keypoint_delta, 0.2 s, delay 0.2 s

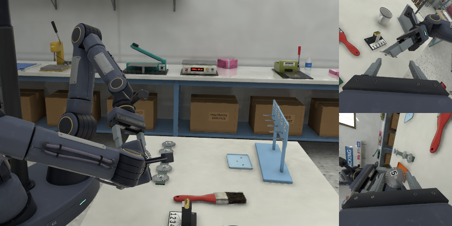R -69 407 934, 10 31 95, 29 90 -32, 59. L -105 386 962, 23 60 -77, -71 -44 -55, 78. Base. Camera 566, 0 28 96, 100 -2 0

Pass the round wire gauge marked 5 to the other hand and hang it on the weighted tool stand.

R481507422534478493499465517 L495504434489538522518491506 B500500500
